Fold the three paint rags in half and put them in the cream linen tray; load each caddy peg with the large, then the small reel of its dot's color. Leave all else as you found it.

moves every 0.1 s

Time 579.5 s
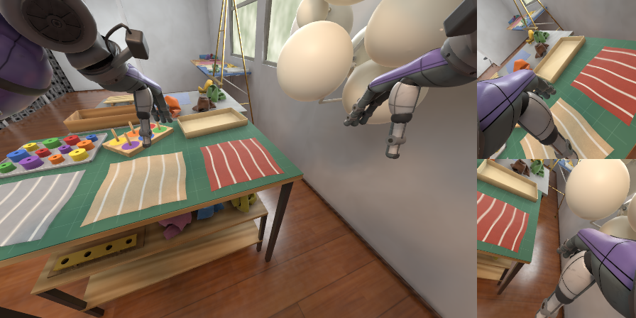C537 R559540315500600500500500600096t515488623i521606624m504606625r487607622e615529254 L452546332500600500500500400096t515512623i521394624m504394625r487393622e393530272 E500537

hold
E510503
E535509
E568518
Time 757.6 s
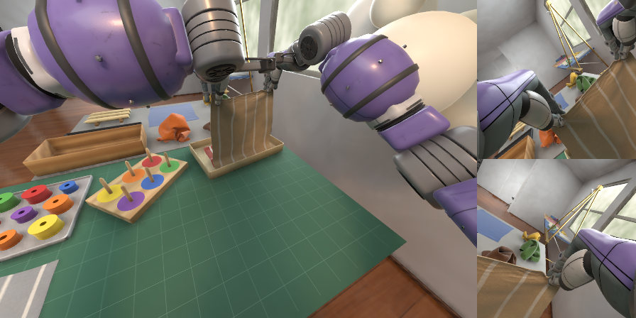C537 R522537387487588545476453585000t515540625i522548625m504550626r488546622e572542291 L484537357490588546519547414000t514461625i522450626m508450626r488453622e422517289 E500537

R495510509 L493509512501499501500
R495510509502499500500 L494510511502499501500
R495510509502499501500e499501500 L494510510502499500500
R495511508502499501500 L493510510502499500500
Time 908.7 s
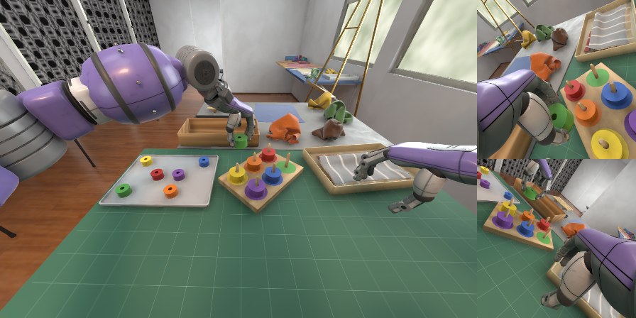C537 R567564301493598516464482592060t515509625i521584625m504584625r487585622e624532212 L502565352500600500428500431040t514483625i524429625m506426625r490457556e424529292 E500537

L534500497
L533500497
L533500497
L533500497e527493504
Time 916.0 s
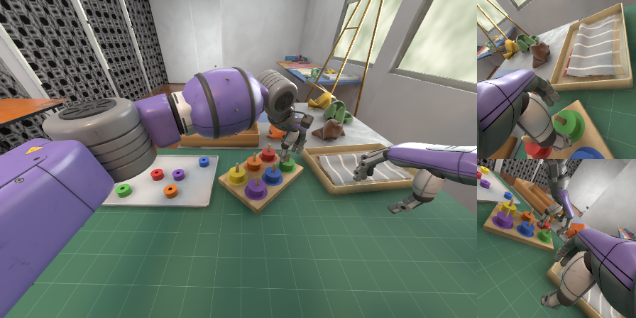C537 R567564302493598516464482592060t515509625i521584625m504584625r487585622e624532212 L537574348500600500427500432060t515491624i524416625m507415626r490460566e454532296 E500537

L485477502e488486499
L479488503
L473495505499500500500
L469498505
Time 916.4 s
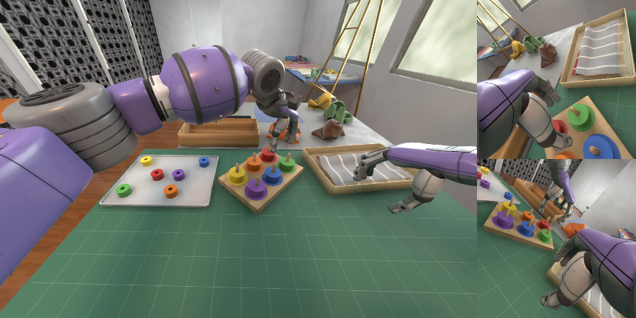C537 R567565302493598516464482592060t515509625i521584625m504584625r487585622e624532212 L529567350500600500427500432060t515491624i524416625m507415626r490460566e446528296 E500537

L466499505
L464499505
L463499506e470500494
L463500506
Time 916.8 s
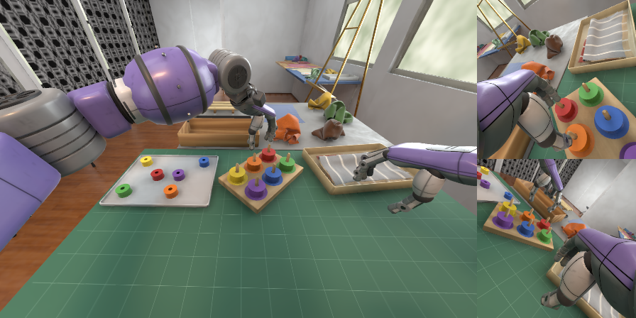C537 R567565302493598516464482592060t515509625i521584625m504584625r487585622e624532212 L515566352500600500427500432060t515491624i524416625m507415626r490460566e434529295 E500537

L464500506
L466501505
L465502505
L464504505
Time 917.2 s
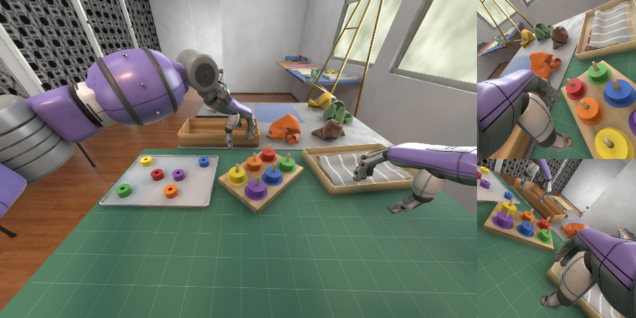C537 R567565302493598516464482592060t515509625i521584625m504584625r487585622e624532212 L497567354500600500427500432060t515491624i524416625m507415626r490460566e423531292 E500537

L464506506e478503491
L465507506
L466509505
L468511505
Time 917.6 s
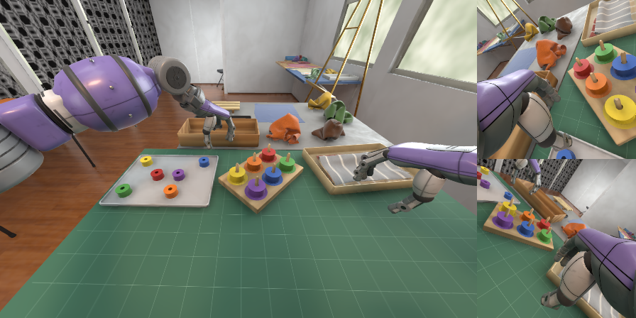C537 R567564301493598516464482592060t515509625i521584625m504584625r487585622e624532212 L482570357500600500427500432060t515491624i524416625m507415626r490460566e413534288 E500537

L472513505
L476515504
L480522503
L485528502
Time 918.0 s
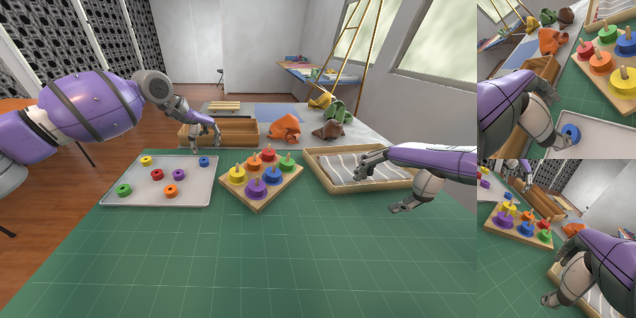C537 R567564302493598516464482592060t515509625i521584625m504584625r487585622e624532212 L472575359500600500427500432060t515491624i524416625m507415626r490460566e408538285 E500537

L491529501e494511495
L498525500e498508498
L501520500e499507498
L500515500
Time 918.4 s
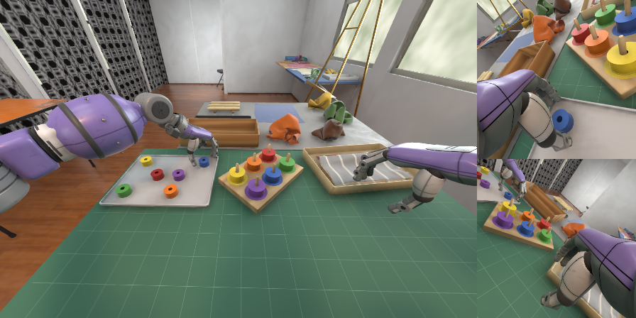C537 R567565302493598516464482592060t515509625i521584625m504584625r487585622e624532212 L469588359500600499427500432060t515491624i524416625m507415626r490460566e407542284 E500537

L500507500
L500502500
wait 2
Lt500497500i500503500m500503500
Lt500495500i500505500m500505500
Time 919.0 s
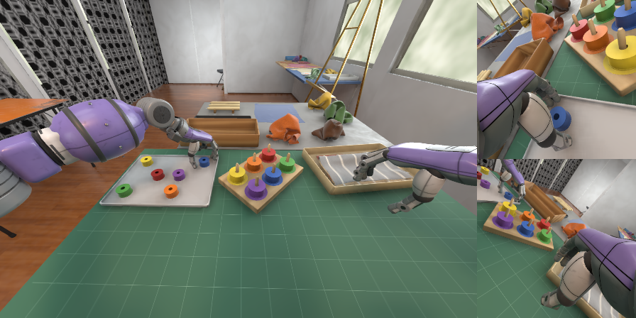C537 R567565302493598516464482592060t515509625i521584625m504584625r487585622e624532212 L469590359500600499427500432059t515491624i524416625m507416626r490460566e407543284 E500537

Lt500495500i500505500m500505500
Lt500495500i500505500m500506500
Lt500496500i500505500m500506500
Lt500496500i500505500m500506500
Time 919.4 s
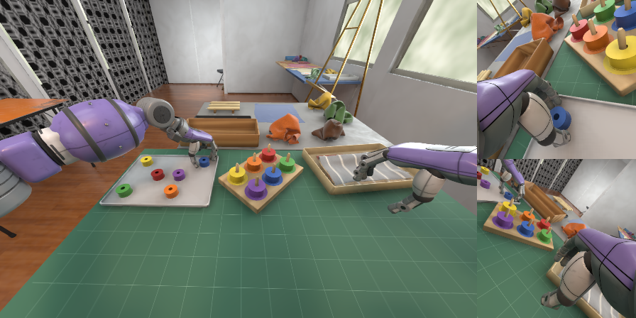C537 R567565302493598516464482592060t515509625i521584625m504584625r487585622e624532212 L469590359500600499427500432046t515485624i524423625m507423626r490460566e407543284 E500537

Lt500496500i500505500m500506500
Lt500496500i500505500m500506500
Lt500496500i500505500m500506500
Lt500496500i500505500m500506500
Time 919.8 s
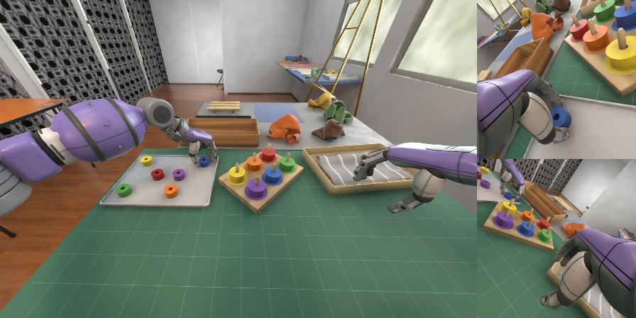C537 R567565302493598516464482592060t515509625i521584625m504584625r487585622e624532212 L469590359500600499427500432034t515480624i524430625m507432626r490460566e407543284 E500537

Lt500496500i500505500m500506500
Lt499500500i500505500m500501499
Li500505500
Lt500498500i500501500m500502499
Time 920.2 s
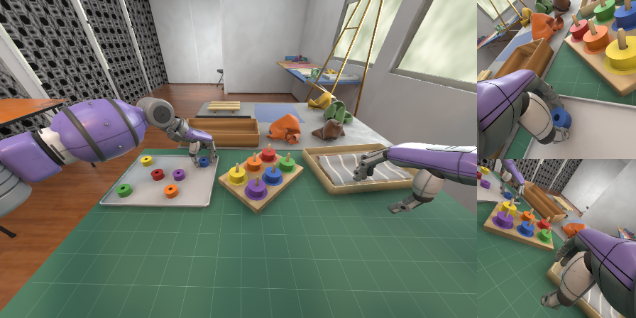C537 R567565302493598516464482592060t515509625i521584625m504584625r487585622e624532212 L469590359500600499427500432032t515481625i524435626m507433625r490460566e407543284 E500537

Lt501491499i499502499m499505499
Lt502486498i499503499m499507499r500500497
Li499505498
Lm500507498r500500497
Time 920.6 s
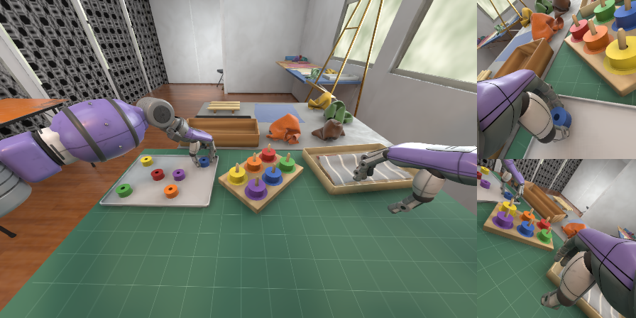C537 R567565302493598516464482592060t515509625i521584625m504584625r487585622e624532212 L469590359500600499427500432029t516478625i524435625m506434626r490460563e407543284 E500537

Lt500488497i499506498r500500497
Lt500487497
Lr500500497
L500499500t500486497m500507497r500499497
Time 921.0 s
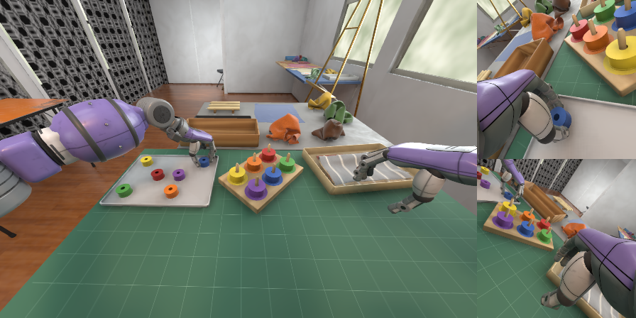C537 R567565302493598516464482592060t515509625i521584625m504584625r487585622e624532212 L469590359500600499427500432029t515478625i524435625m506435626r490460560e407543284 E500537

L500495500
L500489500m500508497r500499498
L500482500501499500500r500499498
L501476499t501485497i499506499
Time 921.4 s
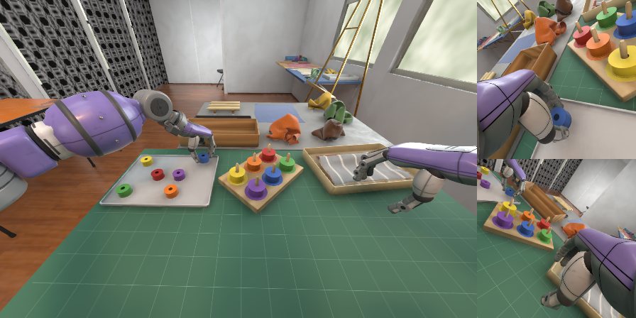C537 R567565302493598516464482592060t515509625i521584625m504584625r487585622e624532212 L469584359500600500427500431029t515478624i524435625m506435626r490458557e407541284 E500537

L503471498r500499499
L507468497
L514471495i499507498
L520477492t501484497m500509497e507485504
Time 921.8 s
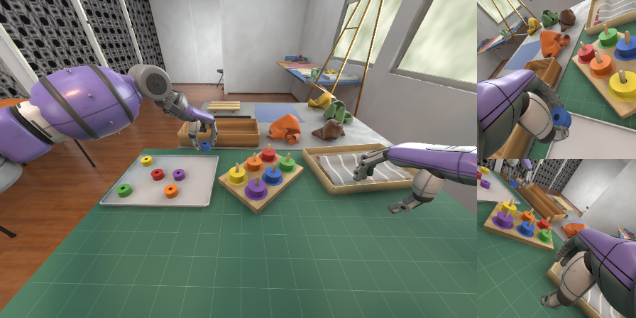C537 R567565302493598516464482592060t515509625i521584625m504584625r487585622e624532212 L473571357500600500428500431028t515478625i524435625m506435626r490457556e408536285 E500537

L526482490
L530486488
L532493487
L532497488
